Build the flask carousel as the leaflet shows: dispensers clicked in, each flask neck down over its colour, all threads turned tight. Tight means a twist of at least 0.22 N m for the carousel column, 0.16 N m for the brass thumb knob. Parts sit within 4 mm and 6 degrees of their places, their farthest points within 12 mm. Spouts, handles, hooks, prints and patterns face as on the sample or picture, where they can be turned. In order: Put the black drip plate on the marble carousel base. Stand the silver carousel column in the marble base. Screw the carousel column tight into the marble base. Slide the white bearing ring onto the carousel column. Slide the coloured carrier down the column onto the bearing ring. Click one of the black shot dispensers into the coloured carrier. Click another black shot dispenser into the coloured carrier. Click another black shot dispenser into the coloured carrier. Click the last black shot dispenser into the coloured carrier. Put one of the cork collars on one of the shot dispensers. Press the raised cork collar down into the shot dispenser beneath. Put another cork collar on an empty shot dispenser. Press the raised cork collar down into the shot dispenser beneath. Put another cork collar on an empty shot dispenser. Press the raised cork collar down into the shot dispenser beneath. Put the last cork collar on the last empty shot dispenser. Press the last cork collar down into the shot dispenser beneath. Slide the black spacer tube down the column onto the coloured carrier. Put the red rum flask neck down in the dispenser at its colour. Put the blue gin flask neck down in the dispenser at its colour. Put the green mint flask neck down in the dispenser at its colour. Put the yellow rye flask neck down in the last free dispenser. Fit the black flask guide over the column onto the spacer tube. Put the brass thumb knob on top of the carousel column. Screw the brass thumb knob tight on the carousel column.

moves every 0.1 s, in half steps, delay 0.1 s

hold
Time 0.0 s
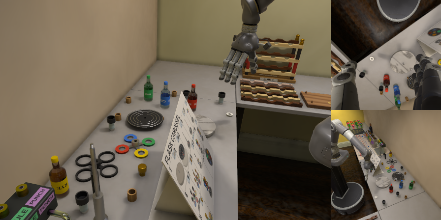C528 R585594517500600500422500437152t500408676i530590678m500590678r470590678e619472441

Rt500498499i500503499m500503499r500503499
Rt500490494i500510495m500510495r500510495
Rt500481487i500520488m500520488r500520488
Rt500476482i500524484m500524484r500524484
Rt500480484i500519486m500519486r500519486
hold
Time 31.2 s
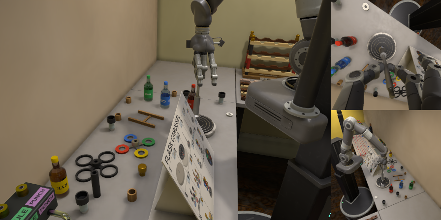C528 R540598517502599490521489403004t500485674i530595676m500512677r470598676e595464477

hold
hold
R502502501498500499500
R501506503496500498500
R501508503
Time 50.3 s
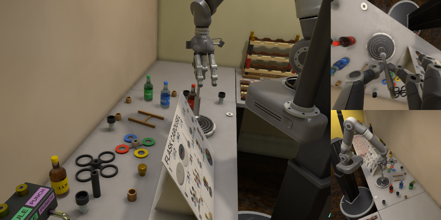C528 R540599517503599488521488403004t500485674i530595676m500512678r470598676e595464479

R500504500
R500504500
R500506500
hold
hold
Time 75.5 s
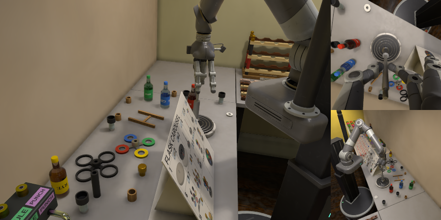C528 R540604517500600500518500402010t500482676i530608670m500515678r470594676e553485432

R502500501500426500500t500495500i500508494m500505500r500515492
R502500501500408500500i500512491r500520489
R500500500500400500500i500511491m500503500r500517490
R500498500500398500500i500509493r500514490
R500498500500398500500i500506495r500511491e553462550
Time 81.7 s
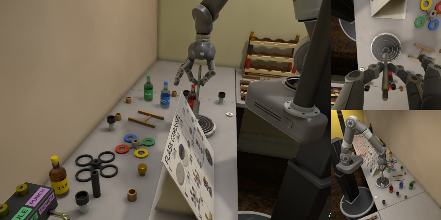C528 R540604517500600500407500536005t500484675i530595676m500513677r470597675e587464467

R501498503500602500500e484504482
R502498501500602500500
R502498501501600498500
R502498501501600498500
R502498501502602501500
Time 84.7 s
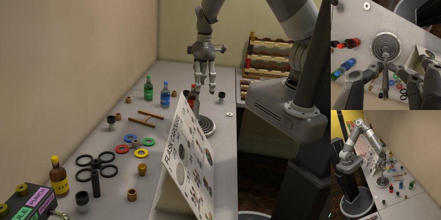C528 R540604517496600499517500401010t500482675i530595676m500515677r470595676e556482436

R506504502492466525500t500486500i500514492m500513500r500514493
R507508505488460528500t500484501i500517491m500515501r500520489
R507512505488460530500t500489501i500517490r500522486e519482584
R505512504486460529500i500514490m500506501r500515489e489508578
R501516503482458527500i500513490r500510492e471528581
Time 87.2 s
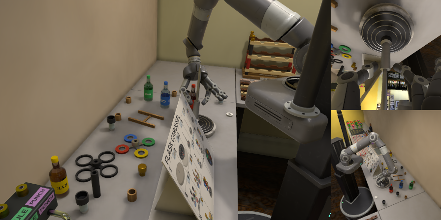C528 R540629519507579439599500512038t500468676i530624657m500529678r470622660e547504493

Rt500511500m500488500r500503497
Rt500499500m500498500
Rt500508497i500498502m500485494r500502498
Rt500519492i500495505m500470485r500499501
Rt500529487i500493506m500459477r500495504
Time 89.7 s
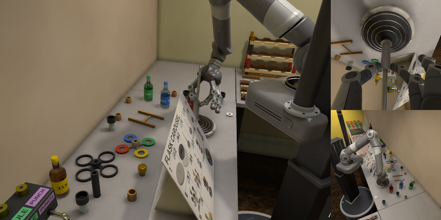C528 R541629518460579454576500435020t500476675i530594676m500520678r470594676e551498491

hold
R502498501500512500500
R504498500500526500500
R504498500502530501500
R504498500502526501500e497496486
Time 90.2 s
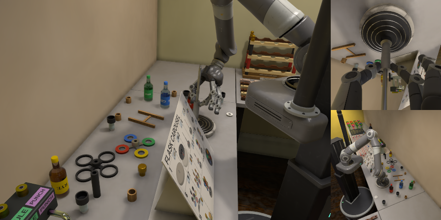C528 R541629518454579459567500425020t500476675i530594676m500520678r470594676e551497490

R504498502500516500500
R502498501
hold
hold
R502498501500516500500
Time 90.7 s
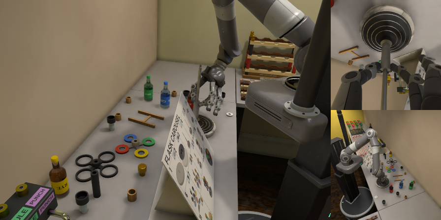C528 R541629518451579464560500420020t500476675i530594676m500519677r470594676e550496488

R503498499500528500500
R503498499499532502500
R501498498499530502500
R499498497500518500500
hold
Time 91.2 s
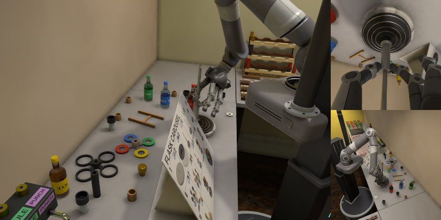C528 R542629518444579475540500409020t500476675i530594676m500519677r470594676e550495486

hold
R496498498500516500500
R497498497500528500500
R494498498499520502500
R494498500
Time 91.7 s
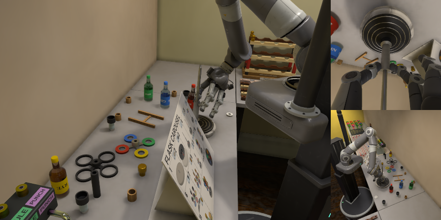C528 R543629518442579483529500404019t500476675i530594676m500519677r470594676e549494483

Rt500528487m500462480
hold
R500500500500500500500
hold
hold
hold
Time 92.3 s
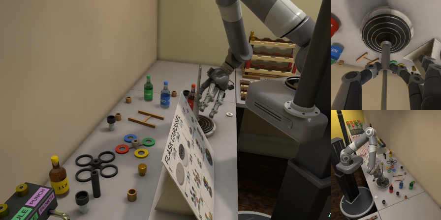C528 R543629518441579483528500404019t500476675i530594676m500519677r470594676e549494483

R494498498t500523490m500467484
R492498499t500510497m500485495
R492498499t500499500m500500501
R492498499t500498500m500501500
Rt500497500m500502500
Rt500496500m500502499
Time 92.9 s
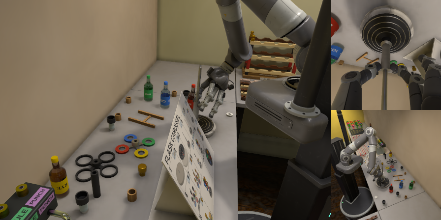C528 R542629518441579483528500404024t500474675i530594676m500522678r470594676e549494483

Rt500491500i500512494m500510500r500513494
Rt500491500i500517491m500512500r500517491
Rt500495500i500521488m500508500r500517490
Ri500514491m500503500r500516489
Rt500509500i500514489m500490500r500515488
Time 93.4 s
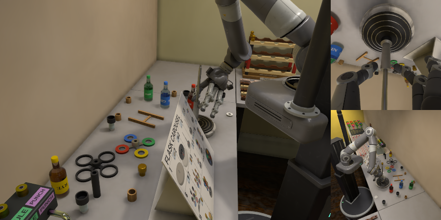C528 R542629517441579483528500404044t500465676i530613666m500533678r470611667e549494482

R498500499t500512500m500489500
Rt500512500m500489500
Rt500512500i500503498m500489500
Rt500503499i500501500m500496499r500501500
R501500498t500516493i500496504m500474488r500498502
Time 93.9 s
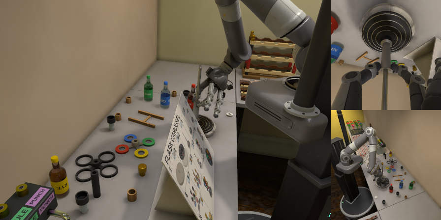C528 R541629518441579483528500404024t500475676i530625657m500523678r470624657e549494482

Rt500530484i500493506m500454472r500493506
Rt500538479i500492506m500447464r500493506
Ri500492506r500492506
Rt500538479i500492506m500446464r500492506
R503498499502508501500i500492505r500492506
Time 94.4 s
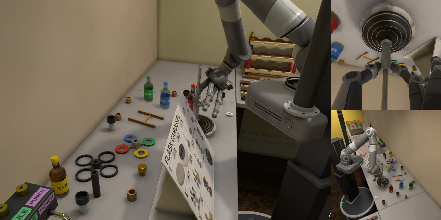C528 R541629518441579483528500404020t500477675i530615664m500521677r470616664e549494482

R503498497502520501500i500492505r500492505
R504498495500528500500i500492505r500492505
R504498495500534500500i500492505r500492505
R504498495500528500500i500492505m500447465r500492505
R505498498i500492504r500492504
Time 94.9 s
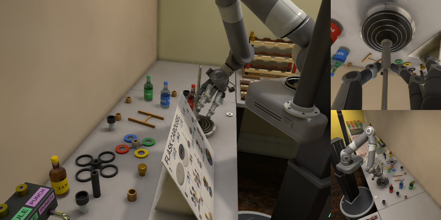C528 R541629517439579494510500401020t500477675i530604672m500520676r470605671e548494478

hold
Rm500448466r500496502
Ri500497501r500497501
Rt500532486i500499500m500452472r500499500
Rt500509500i500508496m500475493r500508496
Rt500477509i500517491m500521509r500517491
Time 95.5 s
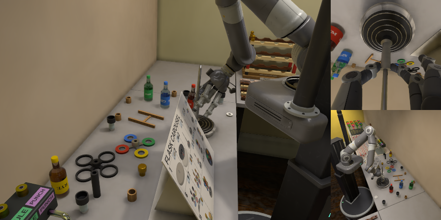C528 R541629517439579497506501400020t500476676i530595676m500520676r470596676e547493476

Rt500442504i500522487m500561505r500521487
Rt500443500i500516489m500559502r500518488
Rt500455493i500513489r500514489
Rt500475492i500508493m500524493
Rt500489496i500506495
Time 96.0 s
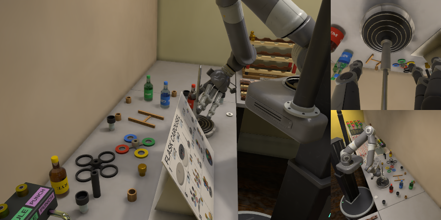C528 R542629517439579498504500400136t500418680i530621660m500577682r470622659e548493476

Rt500494498
R504494500t500504498m500493499
R511484500t500508499m500489500
R521476502t500509499m500489500
R529468503t500509499m500490499
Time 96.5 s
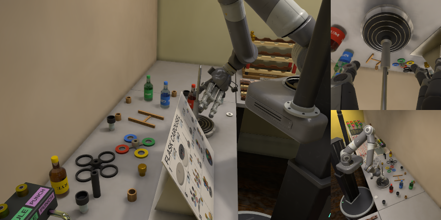C528 R543627517439579498504500400138t500417677i530625657m500579679r470625657e549492476

R534472512501500498500t500508499m500489499
R541484526503498493500t500506499m500489499
R544498536504492484500t500506499m500488500e500502504
R543506542507488477500t500507500m500487501
R542512544509488473500t500508500m500487500
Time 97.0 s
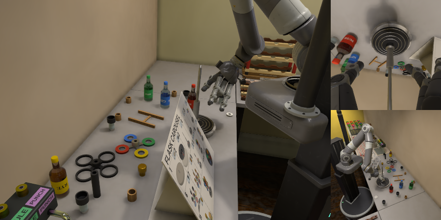C528 R554623523445584498508503400111t500428676i530625657m500562678r470625657e554487477

R543514542510488472500t500509500m500488500
R543518542508486471500t500509500m500488496
R541522541508486471500t500509500m500488491
R540526538507486473500t500510500m500487485
R541526537505486472500t500510500m500490486
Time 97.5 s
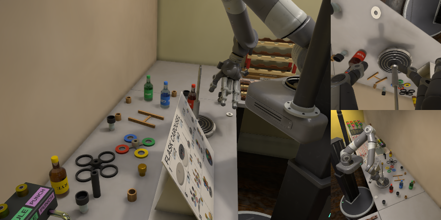C528 R568629536472596499525506403075t500441676i530625657m500539669r470625657e547495477

R540528538506486470500t500510500m500496493
R539532536505484472500t500511495m500498496
R539536531504486474500t500512490m500499499
R539538531503488477500t500512485
R538540529501492483500t500512490i500499501m500496499r500499500
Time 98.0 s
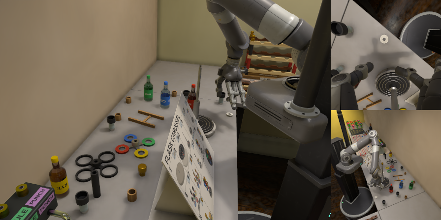C528 R579637545495600500538502407053t500457670i530625657m500534660r470625657e540506479

R539542525t500514498i500495505m500484494r500495504e490548539
R538546522t500499500i500500501m500501500r500501500
R535548519t500498496i500501499
R527544513t500496496
R517534507i500502498
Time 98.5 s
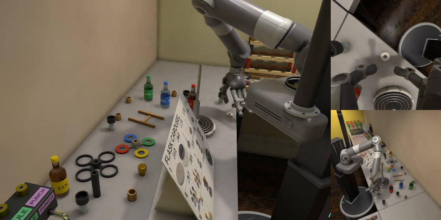C528 R589650551500600499540499408042t500465660i530623659m500531660r470624657e538519491

R508520501t500499498
R503508499t500500499
hold
Ri500503497
hold
R500506500
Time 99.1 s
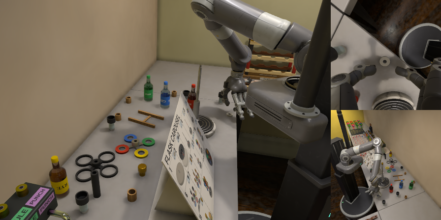C528 R591653552500600500540500408045t500464658i530622659m500533660r470624657e538522495

R499518502
R499530502
R501538503502498501500
R502540501
R500532500
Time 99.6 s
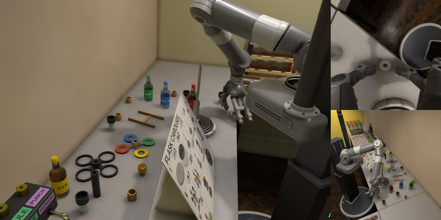C528 R591661552500600500541500409045t500464658i530622659m500533660r470624657e538527497

R500520500
R500508500
hold
hold
Rt500503500i500503498m500495500
hold
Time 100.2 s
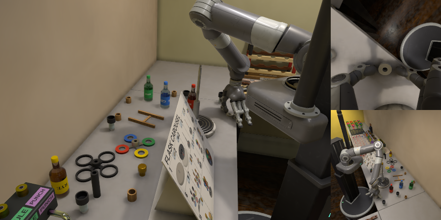C528 R591665552500600501541501409044t500465658i530623659m500533660r470624657e538531499

Rt500504500
Rt500506500m500495500
Rm500495500
Rt500504500
Rt500503500m500495500
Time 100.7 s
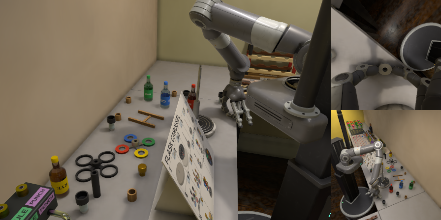C528 R591665552500600501541501409029t500471658i530625657m500524660r470624657e538531499

Rt500503500m500495500
R500502500t500499500m500499500
R500504500t500503498i500497503m500493497r500497503
R500506500t500508495i500493506m500486492r500493506
R500506500t500512494i500493506m500481490
R500506500i500492506r500492506
Rt500513495i500492506m500481491r500492506
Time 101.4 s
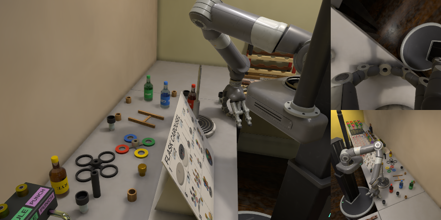C528 R590665552500600501541501409025t500473657i530619662m500522659r470619662e538531499

Ri500492506r500492506
Ri500492505m500480491r500492505
R500508500i500492505r500492505
Ri500492505r500492505
R500506500i500492505r500492505
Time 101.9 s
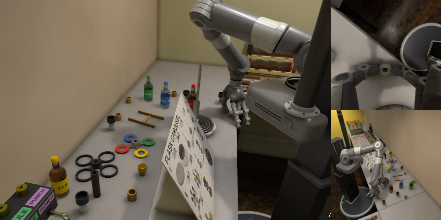C528 R591665552500600501541501409025t500473657i530607670m500522659r470611667e538531499

hold
Ri500496502r500492505
hold
hold
R498500499i500498500r500492505
R498490499
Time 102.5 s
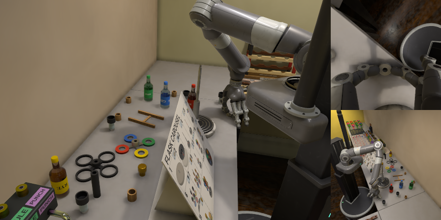C528 R591665552500600500542500409025t500473657i530598675m500521659r470609669e538531499

R497480501i500497501r500492505
R497474503
R492462503
R487448505
R477424508
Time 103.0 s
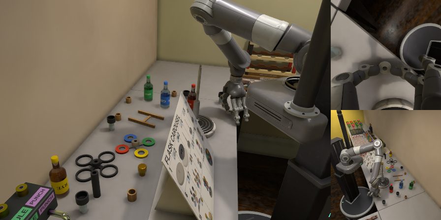C528 R589657553500600501541501409023t500473658i530595676m500520659r470601674e539523496

R466404510499498497500
R456394506498488499500e502434438
R452392500500478500500
R448392494500466500500
R444392488498456499500
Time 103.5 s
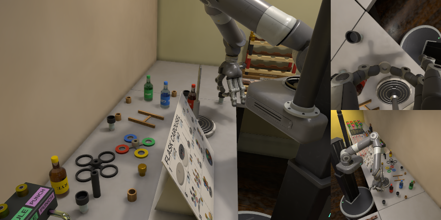C528 R580632554500600501548501413023t500473658i530595676m500520659r470600674e540508482

R441394480498452499500
R439398470498452499500
R438402461498454499500
R437406454497454501500
R436412445497452501500
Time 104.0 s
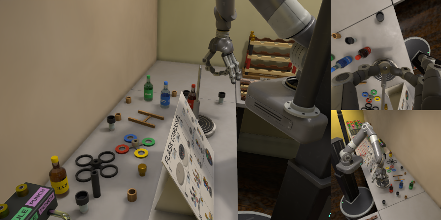C528 R564603547500600501581500441023t500473658i530595676m500520659r470600674e550487461

R436420436498452499500
R436430426498462499500
R435438421498472499500
R443454424498484499500
R456474434
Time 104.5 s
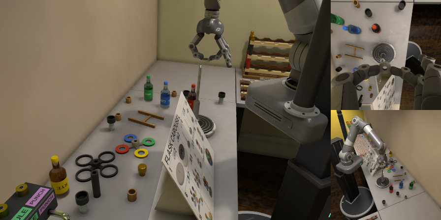C528 R545581526500600501597500476023t500473658i530595676m500520659r470600674e567474436

R471498455
R484518476
R495526491
R501524498499500502500
R501516498
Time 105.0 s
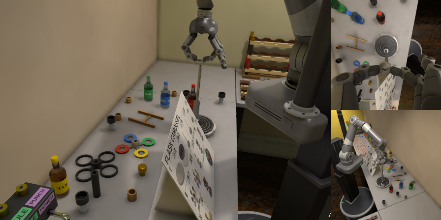C528 R539583518500600500597500477023t500473658i530595676m500520659r470600674e566475431

hold
hold
hold
R504496502499500502500
R504494500498500504500
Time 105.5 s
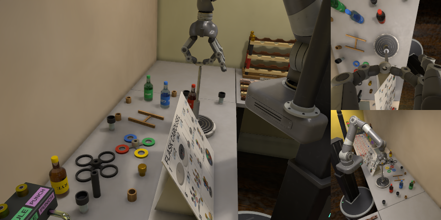C528 R540584518500600500597500477023t500473658i530595676m500520659r470600674e566475431

R505492498498500506500
R505494498496500505500
R503496499
hold
hold
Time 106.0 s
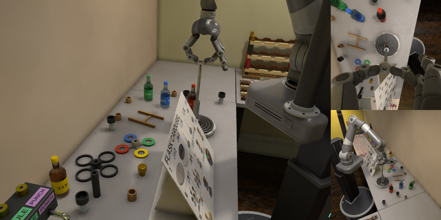C528 R541583517496600497597503477023t500473658i530595676m500520659r470600674e569473433

hold
R503506499
R501514498502500501500
R501518498
R501518498
